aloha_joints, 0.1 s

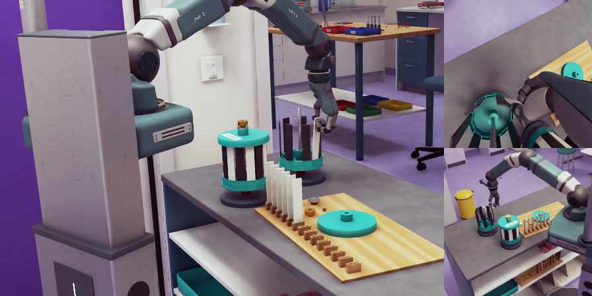R joints 6 59 67 54 95, 698 -33 178, 12 59 -80, -16 -78 -60, 0, tips 17 48 121, 21 56 98, 4 59 103. Torso joints 767. Base. Camera -900 -1119 628, 71 65 -25, 66 -75 -6
[0.102, 1.037, 1.161, 0.944, 1.666, 0.00, 0.017, 0.048, 0.121, 0.021, 0.056, 0.098, 0.004, 0.059, 0.103, 0.767, 0.000, 0.000, 0.000]

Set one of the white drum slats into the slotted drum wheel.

[0.095, 1.049, 1.160, 0.933, 1.674, 0.00, 0.018, 0.053, 0.119, 0.021, 0.056, 0.098, 0.004, 0.059, 0.103, 0.767, 0.000, 0.000, 0.000]
